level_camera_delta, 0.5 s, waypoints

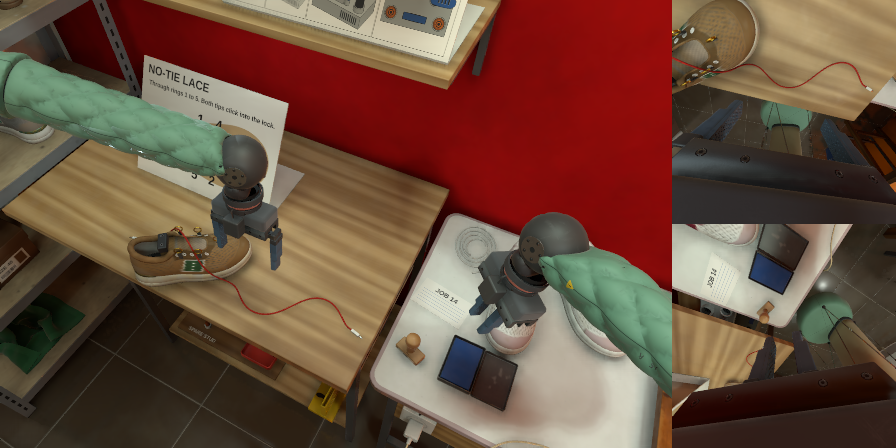R 242 732 370, -26 97 -5, 21 0 -98, 24. L -173 746 521, -7 98 -16, 90 -1 -44, 110. Base. Camera 928, -1 79 62, 100 1 0

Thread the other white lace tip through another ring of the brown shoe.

R499500500 L369503556493574509500 B500500500
